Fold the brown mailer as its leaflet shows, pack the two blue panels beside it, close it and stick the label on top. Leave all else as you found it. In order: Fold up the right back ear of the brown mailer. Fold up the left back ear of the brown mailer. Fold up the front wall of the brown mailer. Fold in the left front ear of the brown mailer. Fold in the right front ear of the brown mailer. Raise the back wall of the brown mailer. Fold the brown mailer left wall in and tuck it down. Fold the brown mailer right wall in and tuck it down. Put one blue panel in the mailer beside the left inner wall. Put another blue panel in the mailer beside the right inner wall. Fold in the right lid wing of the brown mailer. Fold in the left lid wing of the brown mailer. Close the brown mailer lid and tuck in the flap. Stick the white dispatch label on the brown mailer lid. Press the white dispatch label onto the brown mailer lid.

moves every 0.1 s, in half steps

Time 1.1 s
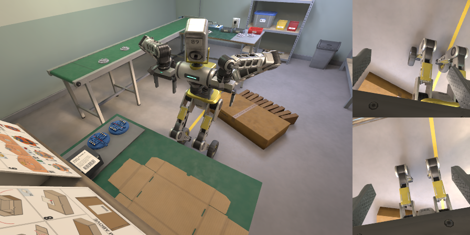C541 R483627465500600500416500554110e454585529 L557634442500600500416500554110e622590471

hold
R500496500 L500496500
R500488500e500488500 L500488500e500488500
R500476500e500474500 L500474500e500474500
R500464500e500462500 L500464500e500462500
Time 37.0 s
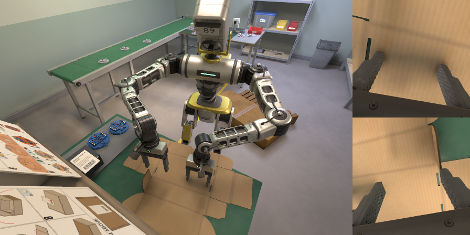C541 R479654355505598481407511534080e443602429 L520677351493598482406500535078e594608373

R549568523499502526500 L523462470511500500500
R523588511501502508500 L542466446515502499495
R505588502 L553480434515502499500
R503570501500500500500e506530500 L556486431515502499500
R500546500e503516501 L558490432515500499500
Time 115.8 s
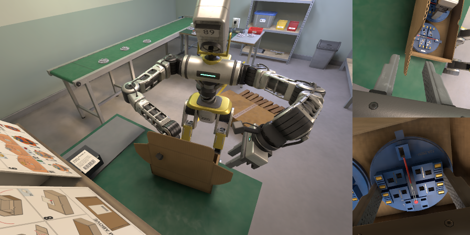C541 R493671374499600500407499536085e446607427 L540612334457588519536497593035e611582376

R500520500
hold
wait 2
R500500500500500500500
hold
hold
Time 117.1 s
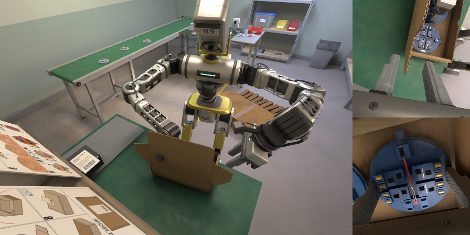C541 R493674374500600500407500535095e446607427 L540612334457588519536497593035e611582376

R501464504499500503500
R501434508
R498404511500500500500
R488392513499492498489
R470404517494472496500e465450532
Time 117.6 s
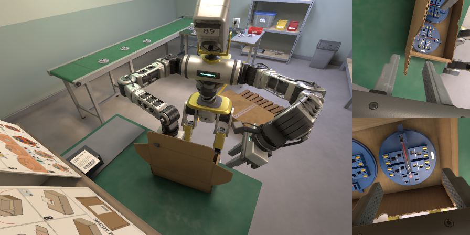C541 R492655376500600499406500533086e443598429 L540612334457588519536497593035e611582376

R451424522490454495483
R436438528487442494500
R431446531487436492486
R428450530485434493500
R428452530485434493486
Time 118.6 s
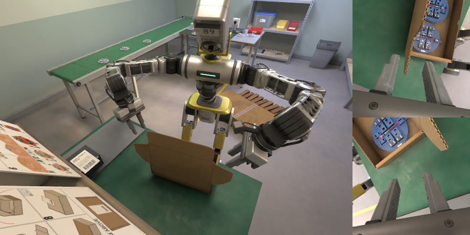C541 R458626382527595485435506424035e423593458 L540612335457588519536497593035e611582376

R468486424485438495500
R477492430488448496500
R484496450490464497500
R493498475493482498500
hold
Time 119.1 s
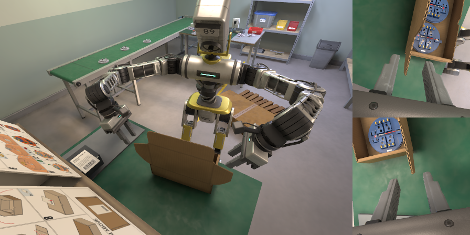C541 R453624369535593488464501407035e430593445 L540612334457588519536497593035e611582376

hold
hold
R506508498 L488500507498500501500
R511516496 L473500514494500502500
R517524494503502501500 L461500521494500502500
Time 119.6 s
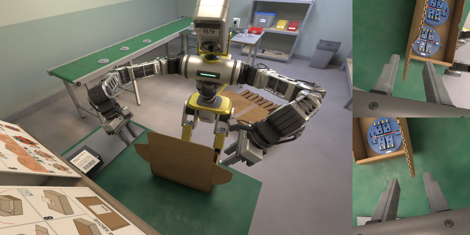C541 R455626368535593487464501407035e430594445 L537612336456588517536500593035e611582376

R521528493 L453500523494500502500
R519526493500502500500 L447500523
R515520495499502498500 L448500521
R508510497 L453500517e474490499
R504502499500500500491 L466500512500500500491
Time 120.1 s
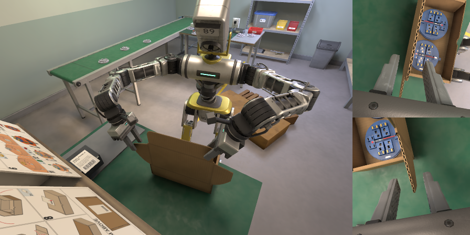C541 R459631367535593487462501407034e430596444 L524612342456588515536502593035e605581375

L481498507
hold
hold
R500500500500500500474 L500500500500500500474
hold
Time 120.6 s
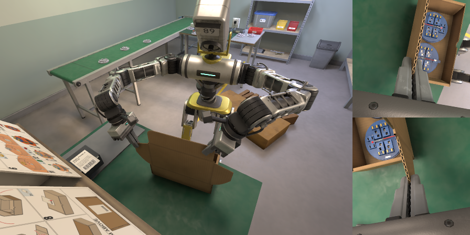C541 R459631367535593487463501407002e430596443 L522612343456588515536502593002e603580375

hold
hold
L501500502496500501500
R500500500 L502502506477498508500
R499500498502500499500 L506504511457498516500
L507506514448500521500
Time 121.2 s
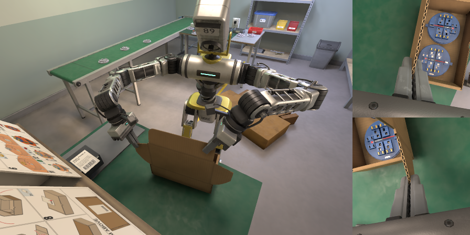C541 R459631367534593487463501407002e431596443 L523612344449586497534524591002e612581376

R500500500504502499500 L507508512445500520500
L506510511444500520500e573510525
R499500498504500499500 L506512511444500520500e566514525
L506514511445500520500e557522522
L505516509447500519500e542530517
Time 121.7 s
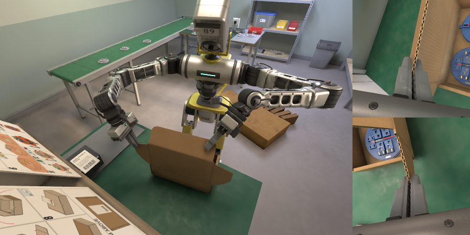C541 R458631366535593488462502407002e431596442 L524614348434562458525571566002e630585382

R500500500504500499500 L505518507447500519500
L504520505448500521500e527570509
R499500498e503502497 L503520503447500519500e522598509
Re503496497 L503520501449500518500e517598513
R502500499504500499500 L504518499451500518500
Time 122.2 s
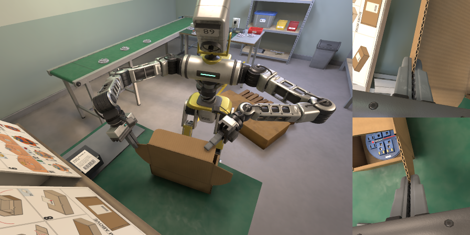C541 R458631366535593489463504407002e432596442 L525619350425522437509597524002e638604385

R502500499 L503518497451500518500
L501518496451498518500
R499502498503502497500 L499518496451498518500
L499516496451498518500e489596534
L500514494453498517500e483598540
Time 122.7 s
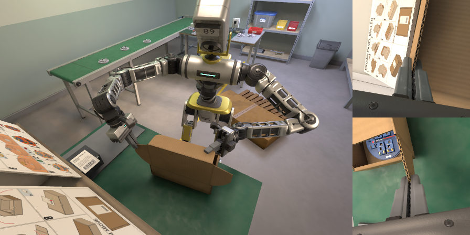C541 R458631365535593491462505408002e432595441 L525623349425480437492597479002e638627392

L501512496462498514500e483572534
L502502499492498503500
R501500504499500498500 L503490503524498491500
R500500506497500499500 L502484506539498486500
L504482505541498485500
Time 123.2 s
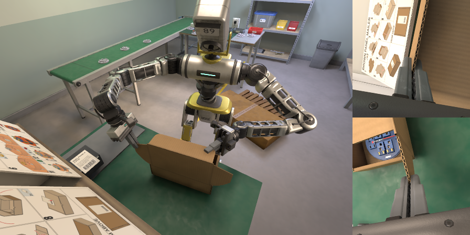C541 R458631366535593489462503408002e431596442 L525622350424490435496599490002e638629394

R501500504498498501500 L503484503543498484500
R501500504498498501500 L503484501545498484500
R502500506496500501500 L503484501547498483500
R504500505496500501500 L503484497549498482500
R503500503496498501500 L503486497551498482500
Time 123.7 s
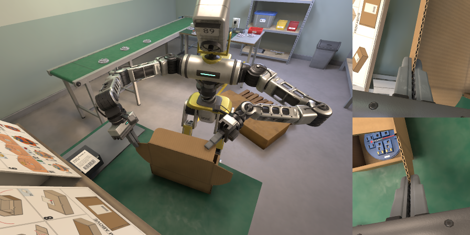C541 R459631367534593486462500408002e430596444 L525618351426532441514593533002e638610386

L501490497534496488500
R500500500 L502498499513496495500
hold
hold
L501502497502498499528
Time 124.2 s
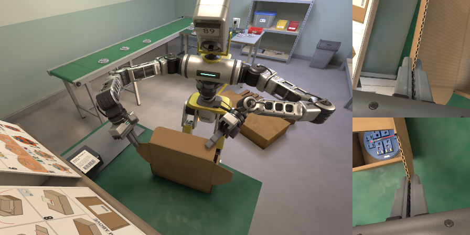C541 R459631367534593485462499407002e430596445 L525617351428541444517589543007e636604385

hold
hold
hold
L501498502500500500503
L521500493
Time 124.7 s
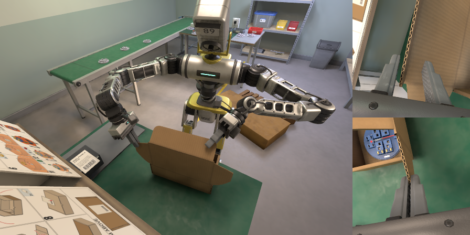C541 R459631367534593486463499407002e430596445 L526617351428541444517588544033e636604385

L550500480
L568504469509500495500
L567508463522498490500
L552514462536496483500
L535518468551496475503
